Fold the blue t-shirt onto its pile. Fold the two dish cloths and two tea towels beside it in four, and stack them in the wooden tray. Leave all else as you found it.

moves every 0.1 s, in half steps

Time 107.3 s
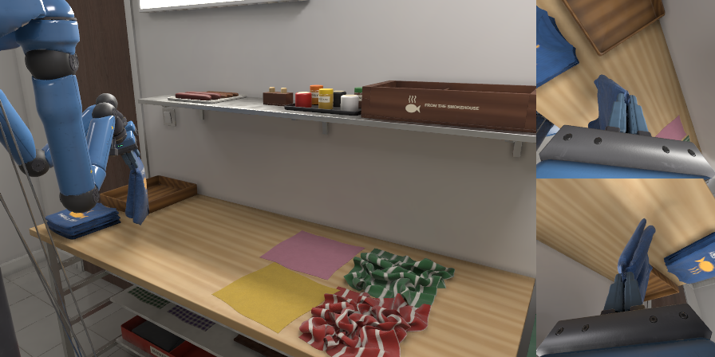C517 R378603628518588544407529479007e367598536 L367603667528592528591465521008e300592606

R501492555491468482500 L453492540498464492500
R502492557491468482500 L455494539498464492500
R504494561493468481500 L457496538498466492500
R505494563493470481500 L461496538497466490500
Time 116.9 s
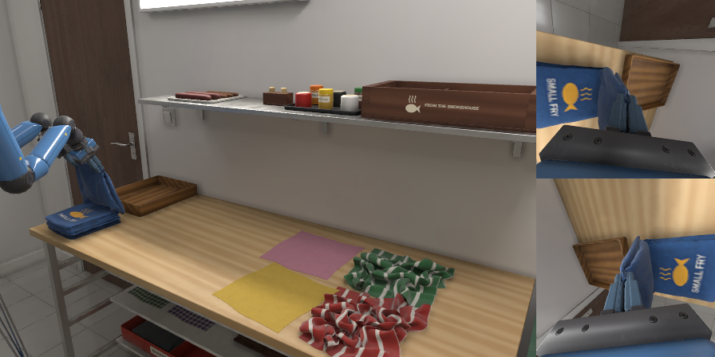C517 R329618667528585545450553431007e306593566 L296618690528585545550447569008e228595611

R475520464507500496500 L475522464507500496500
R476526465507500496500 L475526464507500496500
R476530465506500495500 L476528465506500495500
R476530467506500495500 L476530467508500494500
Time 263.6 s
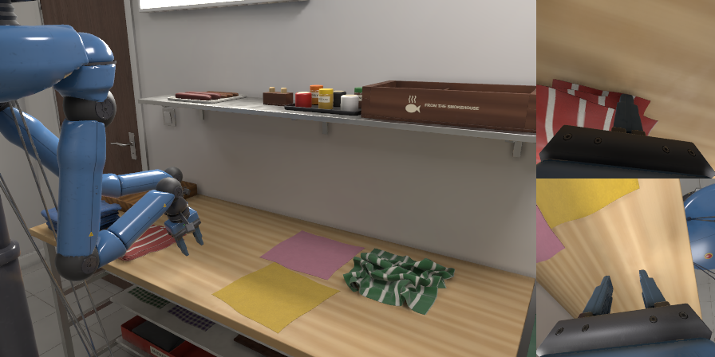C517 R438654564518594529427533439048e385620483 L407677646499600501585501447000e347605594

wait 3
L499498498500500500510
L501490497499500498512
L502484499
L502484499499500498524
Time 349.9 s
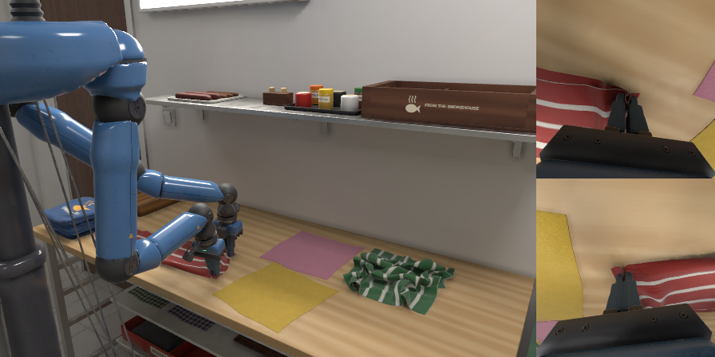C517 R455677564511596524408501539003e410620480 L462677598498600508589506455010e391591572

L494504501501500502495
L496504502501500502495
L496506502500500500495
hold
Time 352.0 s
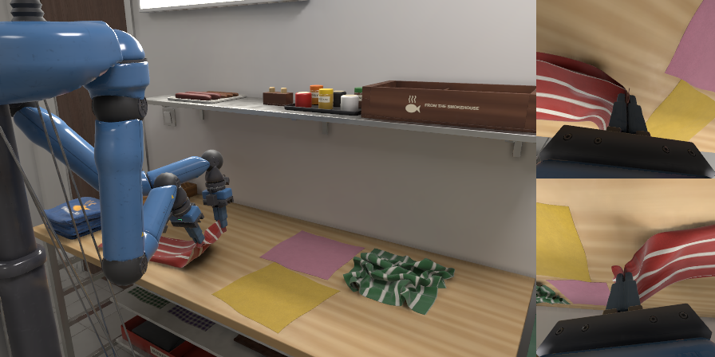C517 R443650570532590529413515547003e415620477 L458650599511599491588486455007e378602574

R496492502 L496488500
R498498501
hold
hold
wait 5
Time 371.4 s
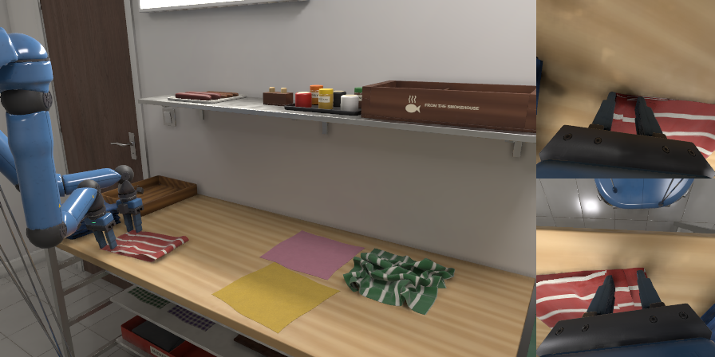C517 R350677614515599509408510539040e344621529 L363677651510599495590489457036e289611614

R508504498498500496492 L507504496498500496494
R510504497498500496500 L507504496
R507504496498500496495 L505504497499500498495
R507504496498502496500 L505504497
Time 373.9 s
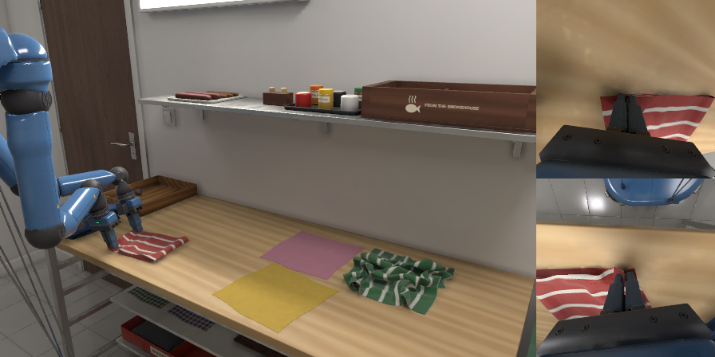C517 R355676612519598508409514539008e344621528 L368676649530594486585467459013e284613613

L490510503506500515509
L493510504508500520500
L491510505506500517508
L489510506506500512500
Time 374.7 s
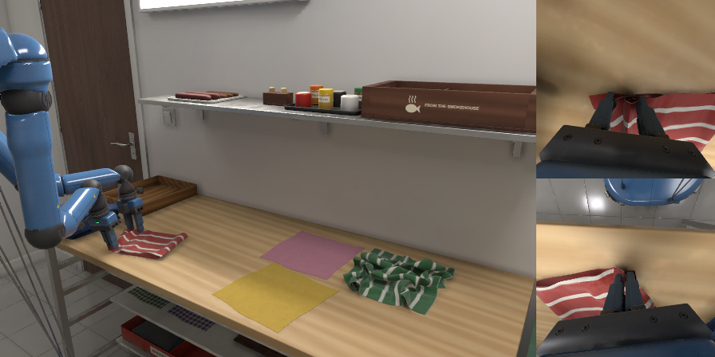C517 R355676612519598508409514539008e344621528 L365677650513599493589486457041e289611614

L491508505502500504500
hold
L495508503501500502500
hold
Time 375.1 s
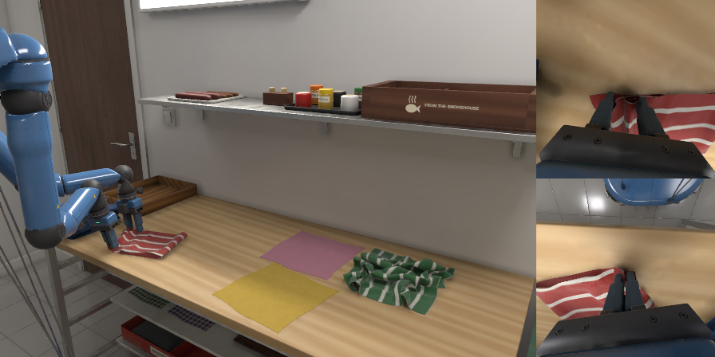C517 R355676612519598508409514539008e344621528 L364677650511599494590487457041e289611614

hold
L497508504501500502500
L499508503506500511500
L502508499509500518500
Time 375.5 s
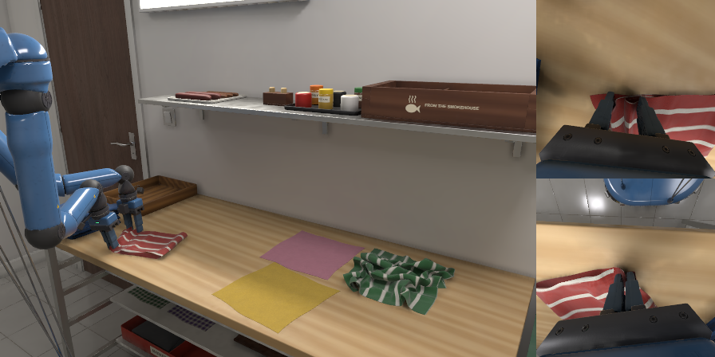C517 R355676612519598508409514539008e344621528 L364677650509599495590489457041e290611614

L502506499507500514500
hold
hold
hold
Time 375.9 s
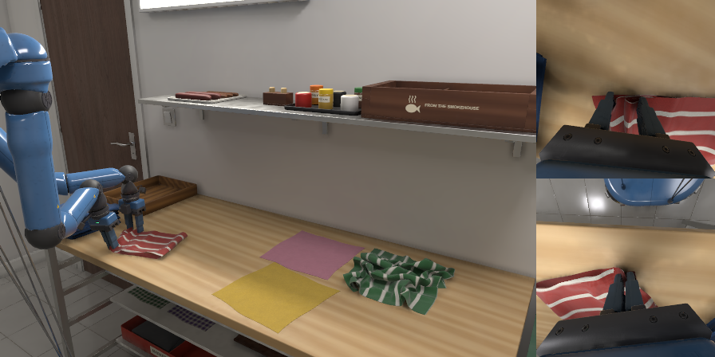C517 R355676612519598508409515539008e344621528 L364677650502600499590498457042e293609614

L500510500497500495500
L500510500495500491500
L500510500497500495500
L500510500499500498494
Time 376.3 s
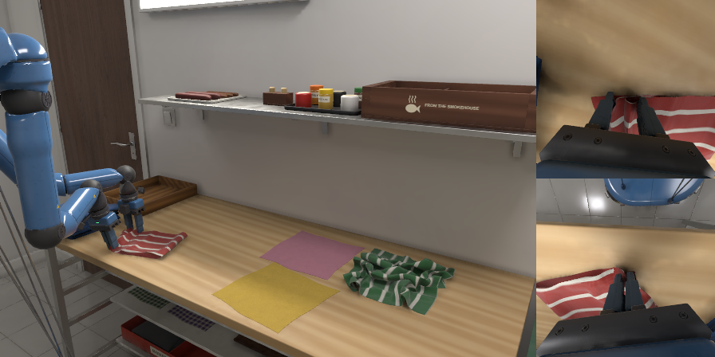C517 R355676612519598508409515539008e344621528 L364677650507600497590493457042e291610614

L502508499
L505510497498500501490
L505510497497500499500
L504510498499500498493
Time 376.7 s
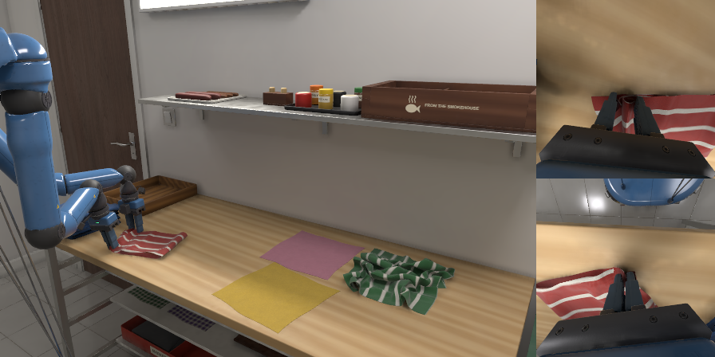C517 R355676612519598508409514539008e344621528 L365677650508600495590491457032e291610614

L505510497
L504510498500500500495
L504510498498500496500
L504510498498500496494
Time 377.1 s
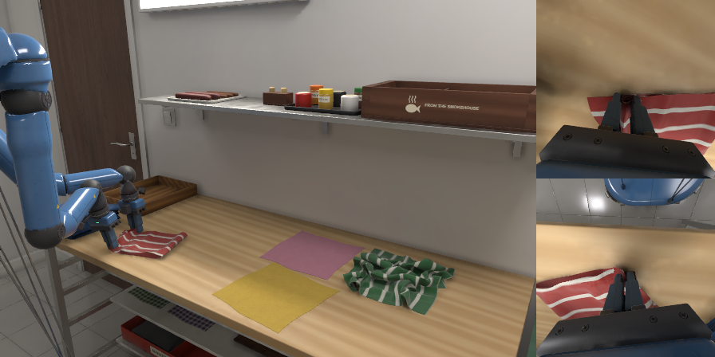C517 R355676612519598508409515539008e344621528 L366677649511599495590488457021e290610614

L505510497498500496500
L505510497497500495493
L506510499496500493500
L506510499496500493495
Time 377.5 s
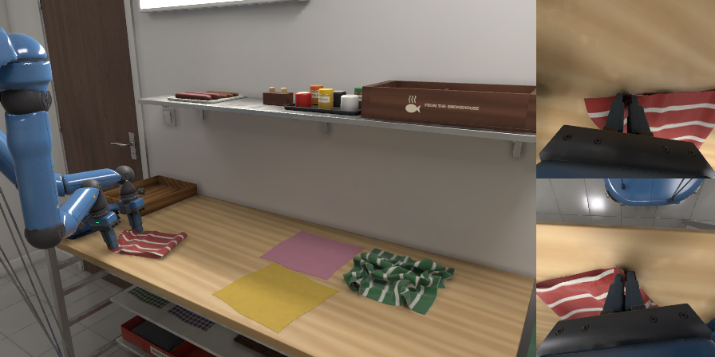C517 R355676612519598508409515539008e344621528 L367677649515598492589483458012e289611614

L505510497495500491500
L504512498495500491500
hold
L502510499
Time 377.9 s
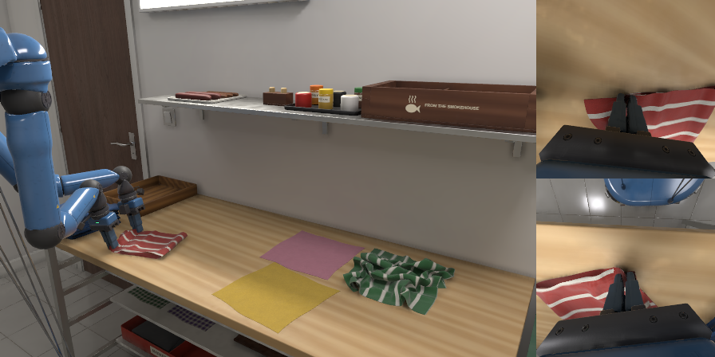C517 R355676612519598508409515539008e344621528 L368677648521597489588477458008e288612614

hold
hold
hold
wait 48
L500508500507500514505
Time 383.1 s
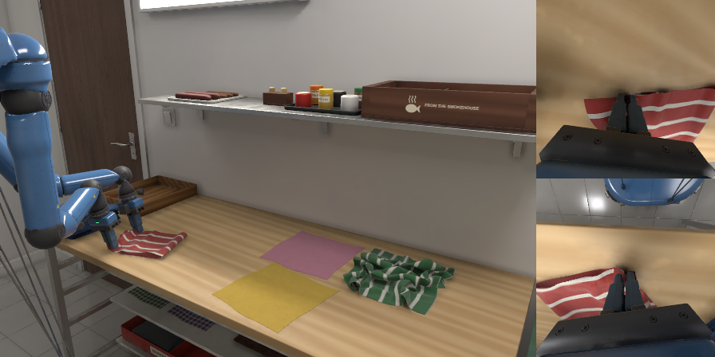C517 R355676612519598508409515539008e344621528 L368677648520598490588478458008e288612614

L498506501514500527514
L495506503511500526500
L489504506507500519522
L486504507506500512500
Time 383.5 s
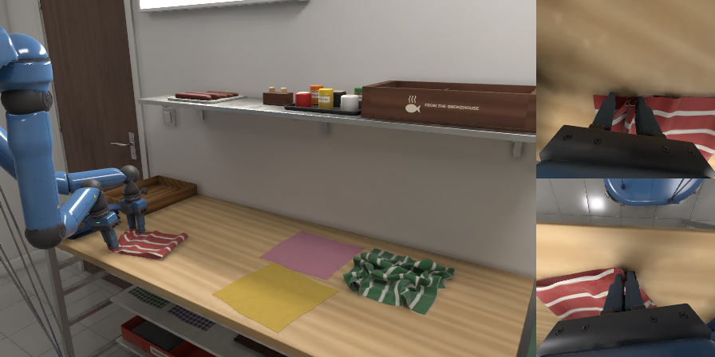C517 R355676612519598508409514539008e344621528 L366677649503600498590496457036e294609614

L486504507504500507515
L485504506
L486504507501500502508
L488506506
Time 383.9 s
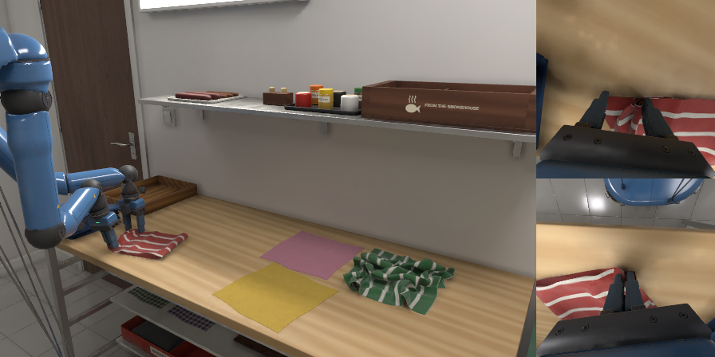C517 R355676612519598508409515539008e344621528 L364677650502600499590498457058e293609614

L491506505
L493504504
hold
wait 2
L498504501501500502494
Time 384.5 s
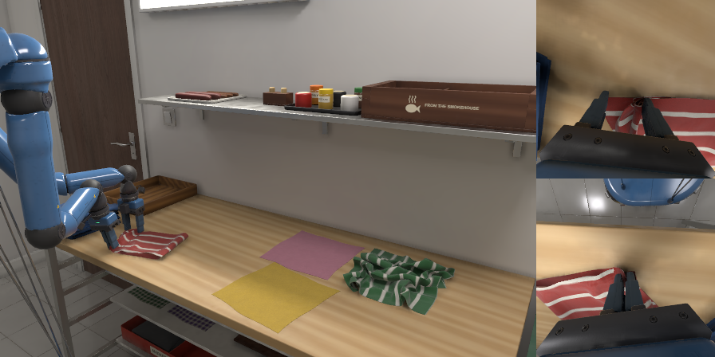C517 R355676612519598508409514539008e344621528 L363677651502600499590498457058e292610614

L500504500
L502506499
L502506499
L500504500500500500500
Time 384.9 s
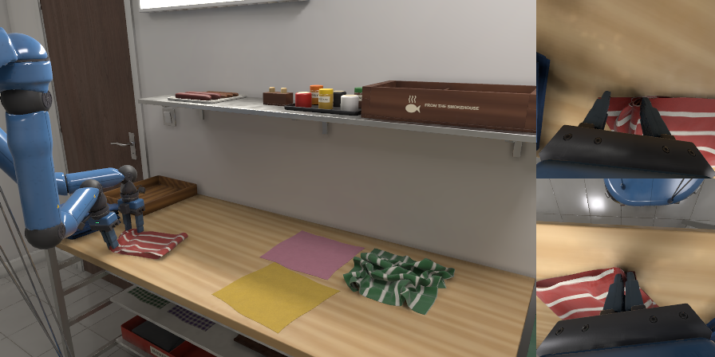C517 R355676612519598508409515539008e344621528 L363677651502600499590498457052e292610614

L499506498497500495500
L498508496494500489500
L499506498495500491500
L499506498498500496495
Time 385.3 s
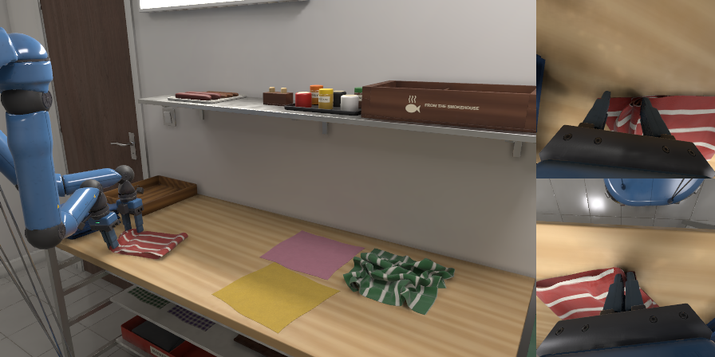C517 R355676612519598508409515539008e344621528 L363677650508600496590491457052e289611614

L501506497
L503506496499500498490
L504506495
L505506497497500499490
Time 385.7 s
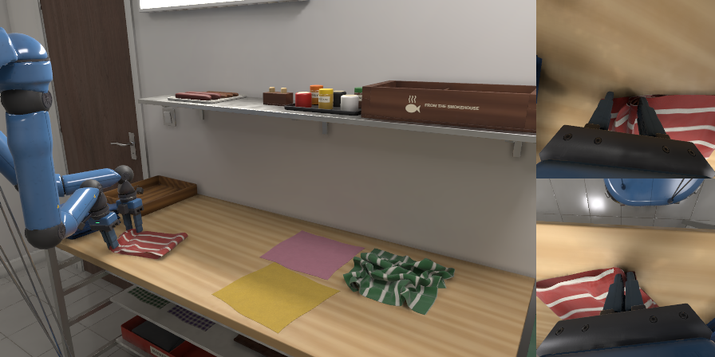C517 R355676612519598508409515539008e344621528 L363677650509599496590490457042e289611613

L505506497497500499500
L505506497498500496493
L507506496
L505506497498500496495
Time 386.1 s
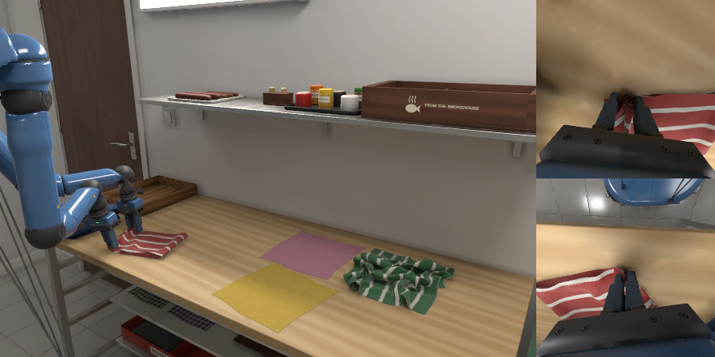C517 R355676612519598508409515539008e344621528 L365677649511599494590488457030e289611613

L505506497498500496500
L504506498498500496500
L504506498
hold
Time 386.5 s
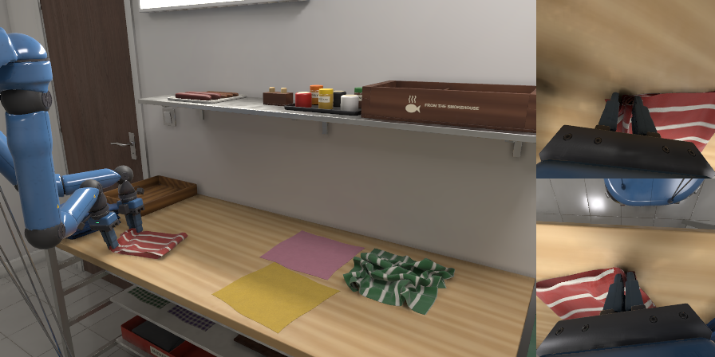C517 R355676612519598508409515539008e344621528 L365677649513599493589485458025e289611613

hold
L504506498498500496495
L505506497497500495490
L507506496496500493500
L507508496495500491490
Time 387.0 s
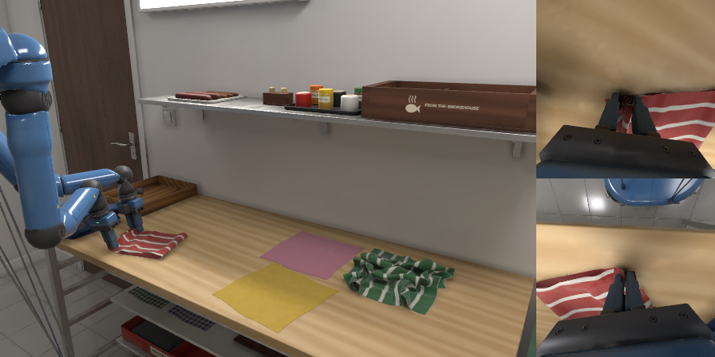C517 R355676612519598508409515539008e344621528 L366677649517598492589481458025e288612613

L507508496494500488500
L505506497493500486492
L505508497493500486500
L505506497494500488497
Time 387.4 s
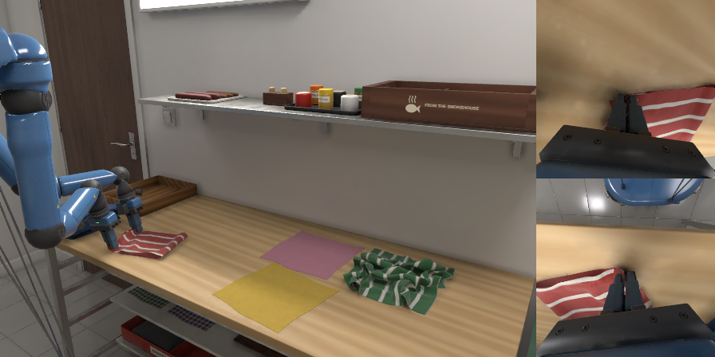C517 R355676612519598508409515539008e344621528 L367677648526596487586471459009e285613613

L504506498496500493500
hold
L502508499499500498500
hold
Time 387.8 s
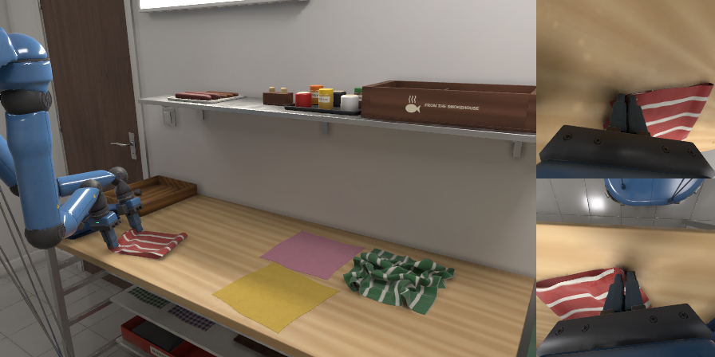C517 R355676612519598508409515539008e344621528 L368677648529595485585467459007e284613613

hold
hold
R502506499 L502506499
R505498497500498500500 L505500497501498502500
R509486495499496498500 L509490495502494504500
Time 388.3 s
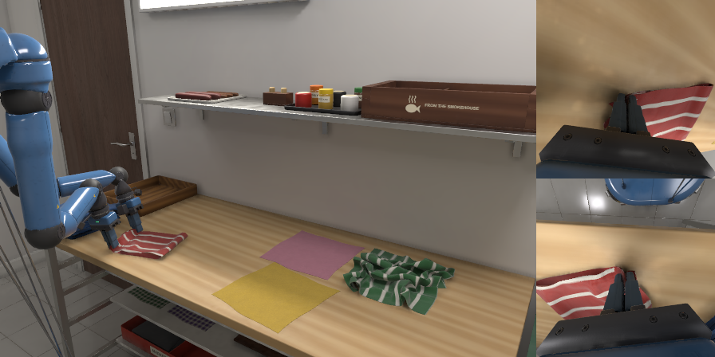C517 R356675612520598509409515538007e344621528 L368676648528595486586468460007e284613613

R512474494497494495500 L512476494505490506500
R517462494498492492500 L513462495506488508500
R522446495499488489500 L512450498506484511500
R526438498499486489500 L512440501506482511500
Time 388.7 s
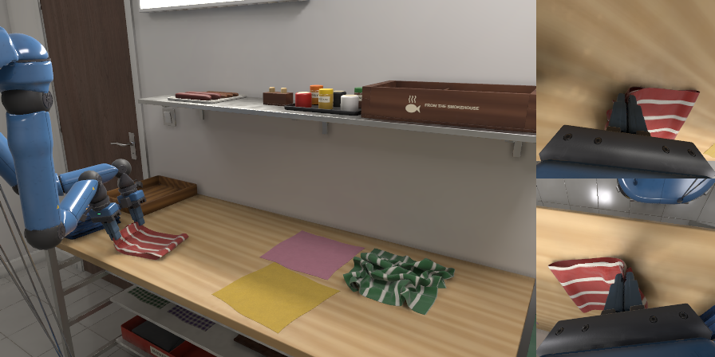C517 R360665611525596509407521531006e343621527 L371667647523597493592476469007e287612612

R530434502501484493500 L510434506505480504500
R534434505501482497500 L509430513501480502500
R536436508501482497500 L511428517499480498500
R536438513500482496500 L513430520499480498500
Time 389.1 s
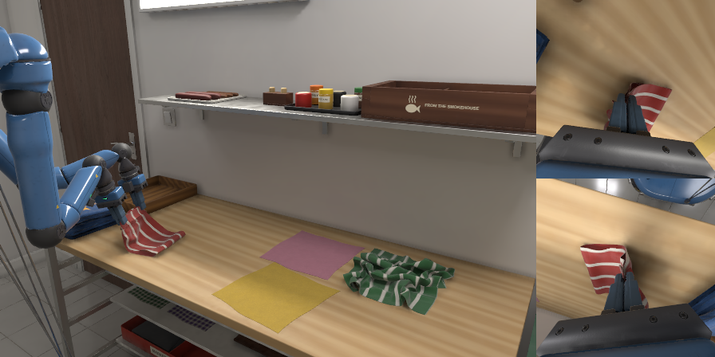C517 R367652612526596513405523520006e343621529 L373653649523597497595477481007e290611613

R533440517501482497500 L514434522499480498500
R531442520503482496500 L514436522501478497500
R526446525501482493500 L511442521501478493500
R521448527500482491500 L507448519501480488500
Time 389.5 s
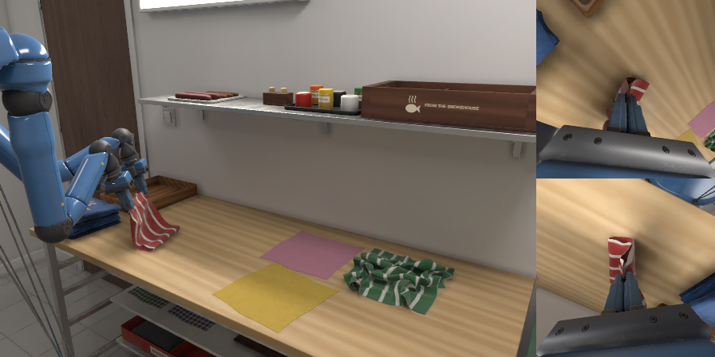C517 R374638617527595518404527505006e344622537 L376638655527596502596473499007e294608616

R516450528501480488500 L502452521501480488500
R517452529502480486500 L499452523501478488500
R518452531500480487500 L497454524503478487500
R519452533500480487500 L493456526503480487500
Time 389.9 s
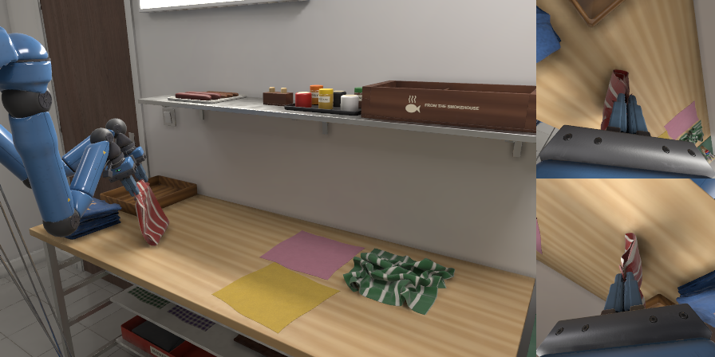C517 R378626624533592523407536490006e346621547 L376627660535593508592464513007e294608618

R521456532502480486500 L491460527502480486500
R519458533502480486500 L490462528502478486500
R519458533500480487500 L488464529503478487500
R520462535500480487500 L487466527501480488500
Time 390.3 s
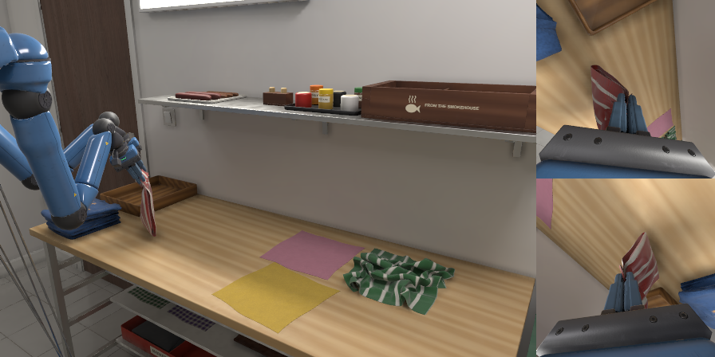C517 R382618631537588528413544478006e348619555 L374619666542589515586455526007e292608619

R522466534502480486500 L485468528501480488500
R520470535502478486500 L486472530503478487500
R519472537503478487500 L487476527505478488500
R518474538503480489500 L487476527505478488500
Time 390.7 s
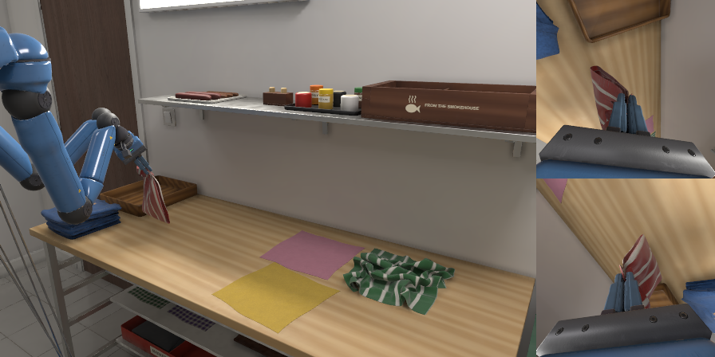C517 R387611639541584536423553465006e350617562 L371613672547585524576447538007e290609619

R514476540505480488500 L486476530505478488500
R510478542505478488500 L484478531506478490500
R506478546503478489500 L482478530506478490500
R503478550503478489500 L482480530504478491500
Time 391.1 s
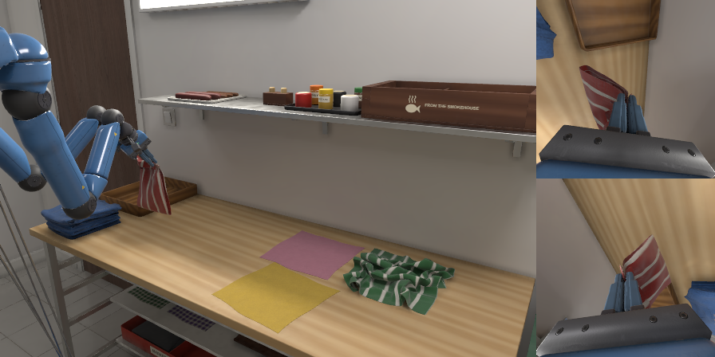C517 R389606650541579546435560453006e351616567 L367608679549579537562439549007e288610619

R500480552505478488500 L481482532504478491500
R498482553505480488500 L481482532506478490500
R496484554505480488500 L478484532506478490500
R496486554505478488500 L477486530506478490500
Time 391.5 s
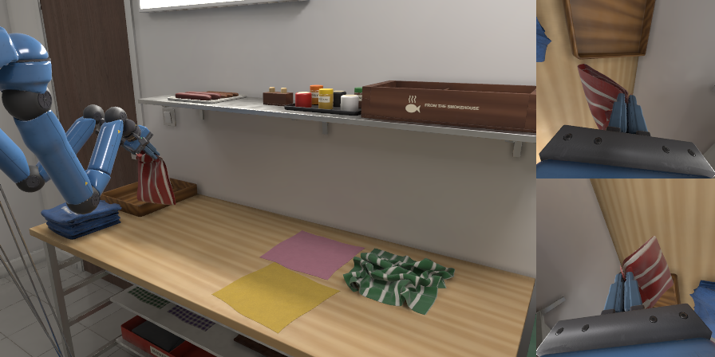C517 R389602662540574555449567446006e352613572 L362604687547574548549433556007e286611620

R495490547503480489500 L480490526507480492500
R496492540503486492500 L484492522505484493500
R496496531503490494500 L488494515502488495500
R498496522503492496500 L490496512503492496500
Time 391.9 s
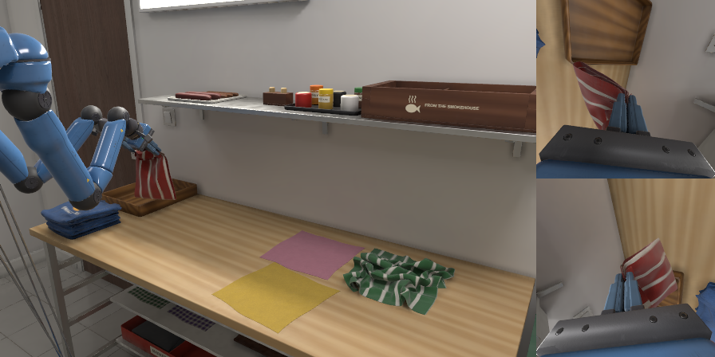C517 R388601671538570560459571443006e353612576 L359603691545570555539429559007e285611619

R498498510
R498498501502498499500 L498500501500498500500
hold
hold
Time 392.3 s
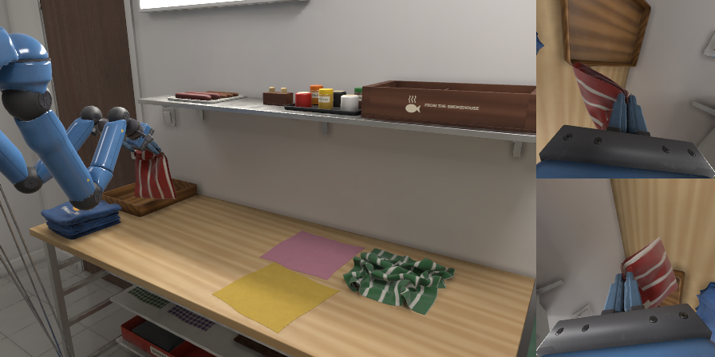C517 R388601671537570561460572443006e353612576 L358603692544570556538429559007e284612619

hold
R500500500
hold
hold
hold
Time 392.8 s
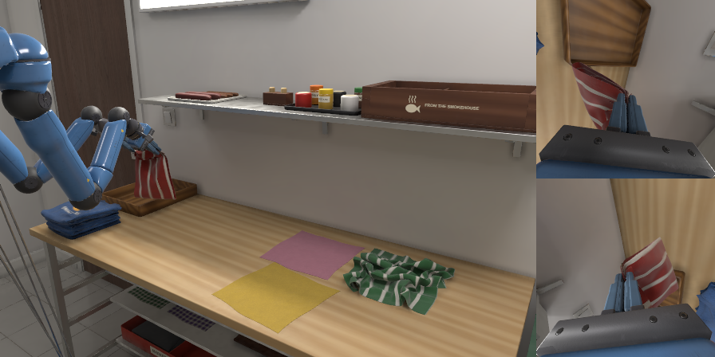C517 R388601671537570561460572443006e353612576 L358603692544570556538429559007e284612619

hold
hold
hold
hold
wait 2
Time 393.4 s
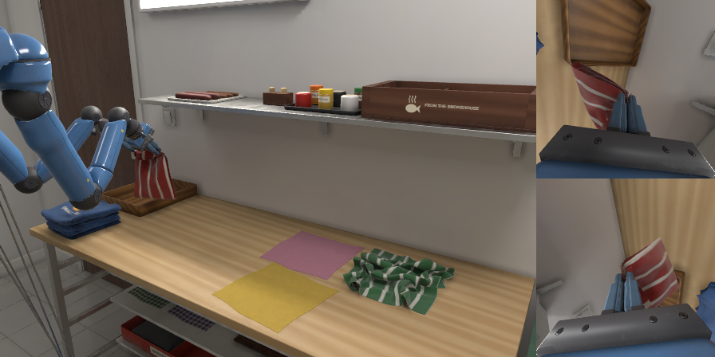C517 R388601671537570561460572443006e353612576 L358603692544570556538429559007e284612619

B502507500
B505518500
B508532500
B511543500
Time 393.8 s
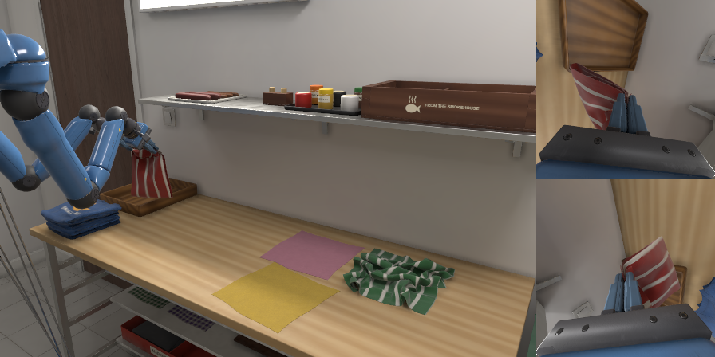C517 R383601677537569562459572443006e348612581 L353602698544570557539429558007e279612624

B513552500
B515557500
B515557500
B514553500
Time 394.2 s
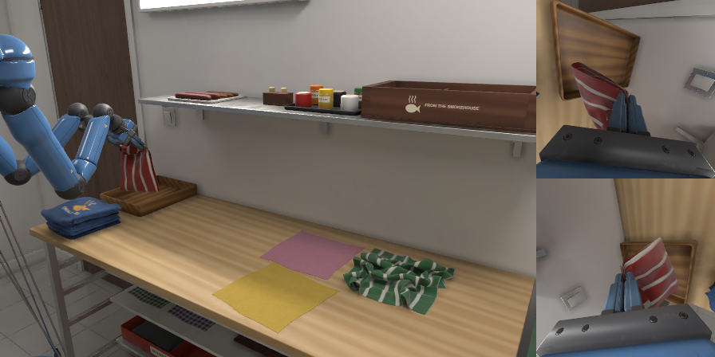C517 R363601698537570561460572443006e330612600 L333603719544570556538429559007e262612643

B512546500
R505498493500500500500 B509536500
B506524500
B503511500
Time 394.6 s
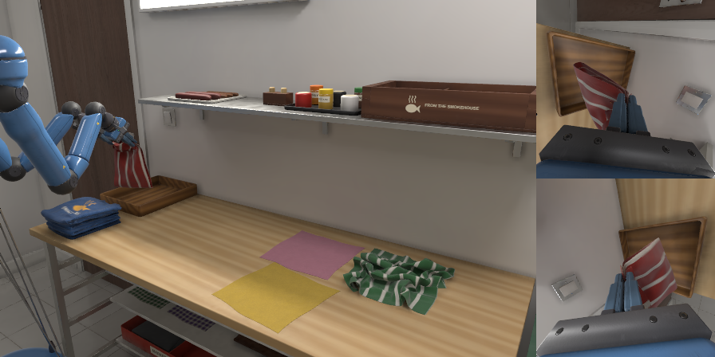C517 R352601709537570561460571443006e318611613 L322603730544570556538429559007e250612656

hold
hold
hold
hold
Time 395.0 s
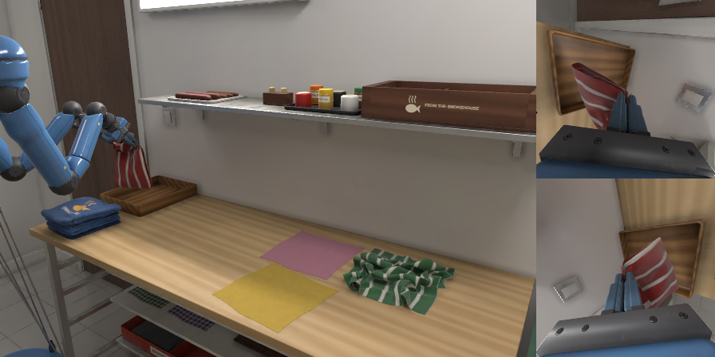C517 R354601708537570561459572443006e318611613 L324603728544570556539429559007e250612656

hold
B500500500
hold
hold
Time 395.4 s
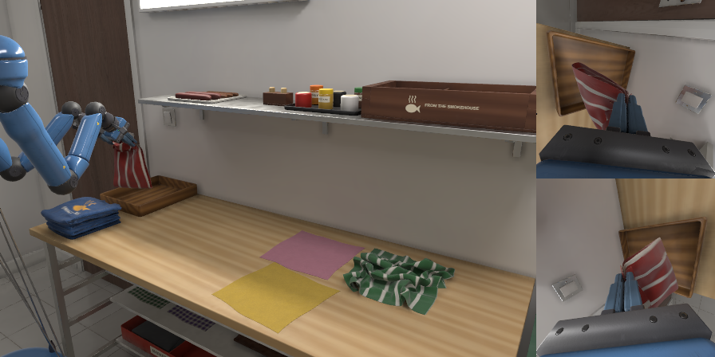C517 R353601709537570561460572443006e318611613 L323603729544570556538429559007e250612656

hold
hold
hold
hold
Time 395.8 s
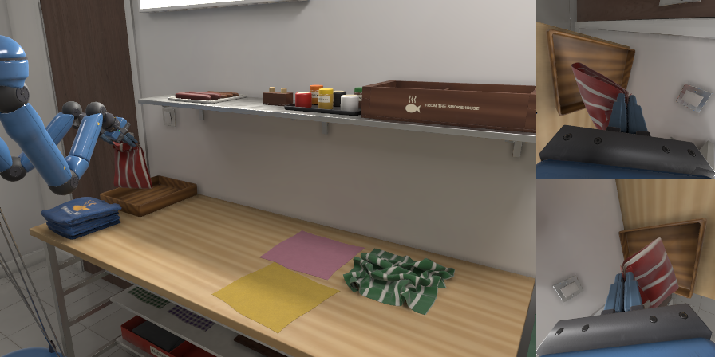C517 R354601708537570561460572443006e318611613 L324603728544570556538429559007e250612656

hold
hold
hold
hold
